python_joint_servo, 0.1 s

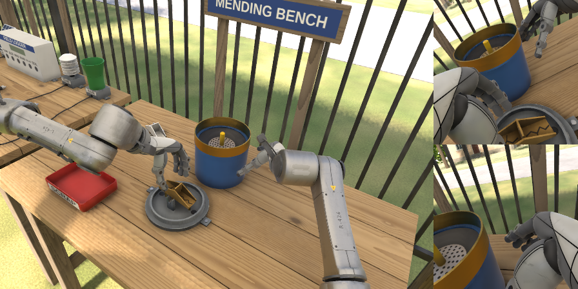R joints 51 52 -25 80 -109 55 -127, 774 -208 94, 17 70 -69, 97 -25 -1, 104, tips 9 -10 133, 25 112 135, 6 113 135, -11 113 131. L joints 86 43 -73 120 56 -74 94, 606 -50 97, -4 -22 -97, -98 19 0, 53, tips 13 -16 134, 25 -86 136, 6 -85 136, -11 -86 131. Torso joints 510. Base. Camera 107 -357 640, 75 29 -59, 40 -92 5
right.servo_j([0.891, 0.908, -0.441, 1.396, -1.896, 0.966, -2.208])
right.gripper.move(0.104)
right.move_thumb(0.009, -0.010, 0.133)
right.move_index(0.025, 0.112, 0.135)
right.move_middle(0.006, 0.113, 0.135)
right.move_ring(-0.011, 0.113, 0.131)
left.servo_j([1.502, 0.745, -1.269, 2.099, 0.976, -1.297, 1.646])
left.gripper.move(0.053)
left.move_thumb(0.013, -0.016, 0.134)
left.move_index(0.025, -0.086, 0.136)
left.move_middle(0.006, -0.085, 0.136)
left.move_ring(-0.011, -0.086, 0.131)
torso.move(0.510)
base.move(0.000, 0.000, 0.000)

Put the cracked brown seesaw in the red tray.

right.move_thumb(0.009, -0.009, 0.133)
right.move_index(0.025, 0.113, 0.135)
right.move_middle(0.007, 0.113, 0.135)
left.servo_j([1.475, 0.736, -1.284, 2.096, 0.949, -1.289, 1.649])
left.gripper.move(0.045)
left.move_thumb(0.014, -0.020, 0.134)
left.move_index(0.025, -0.081, 0.136)
left.move_middle(0.006, -0.079, 0.136)
left.move_ring(-0.011, -0.081, 0.131)
